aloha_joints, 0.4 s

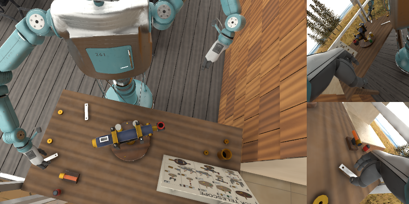R joints 58 57 -88 65 104 -20 -28, 517 -416 40, 0 0 -100, 93 36 0, 31, tips 15 24 124, 24 70 125, 6 70 125. L joints 67 140 -85 129 137 -49 -73, 171 460 305, 0 0 -100, -77 64 0, 33, tips 15 -14 124, 15 -80 125, 6 -44 74. Torso joints 403. Base. Camera 640 125 1122, -34 6 -94, 10 99 2
[1.161, 2.448, -1.482, 2.247, 2.399, -0.863, -1.275, 0.35, 0.015, -0.014, 0.124, 0.015, -0.080, 0.125, 0.006, -0.044, 0.074, 1.004, 0.997, -1.543, 1.136, 1.815, -0.357, -0.491, 0.32, 0.015, 0.024, 0.124, 0.024, 0.070, 0.125, 0.006, 0.070, 0.125, 0.403, 0.000, 0.000, 0.000]

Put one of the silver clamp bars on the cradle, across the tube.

[1.161, 2.448, -1.482, 2.247, 2.399, -0.864, -1.275, 0.35, 0.015, -0.014, 0.124, 0.016, -0.080, 0.125, 0.006, -0.044, 0.074, 0.928, 0.933, -1.470, 1.031, 1.894, -0.356, -0.628, 0.20, 0.015, 0.029, 0.124, 0.024, 0.063, 0.125, 0.006, 0.063, 0.125, 0.403, 0.000, 0.000, 0.000]
